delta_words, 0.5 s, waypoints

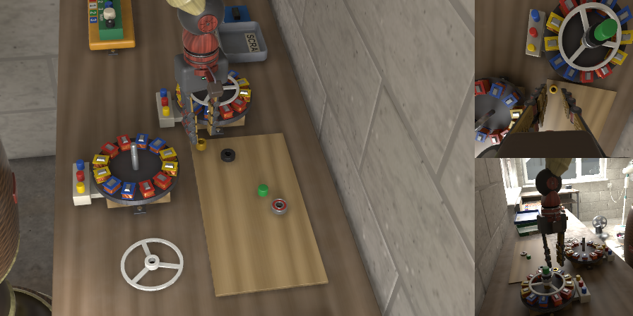R -36 923 977, 0 100 0, 92 0 39, 31. Camera 984, 3 72 70, 100 -4 0

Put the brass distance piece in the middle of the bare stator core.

R down 29 tipaway 0 close 15
